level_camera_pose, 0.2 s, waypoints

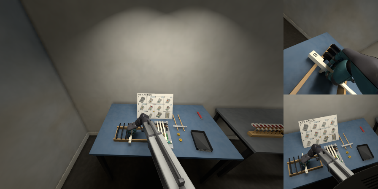R -97 816 543, -5 100 -1, -100 -5 -5, 8, tips 16 37 121, 24 61 122, 6 59 123, -8 29 73, -16 29 64. Base. Camera 872, 0 56 83, 100 0 0
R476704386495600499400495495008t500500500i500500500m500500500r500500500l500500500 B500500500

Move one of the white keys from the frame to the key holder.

R476704386495600499400495495011t500498500i500501500m500501500
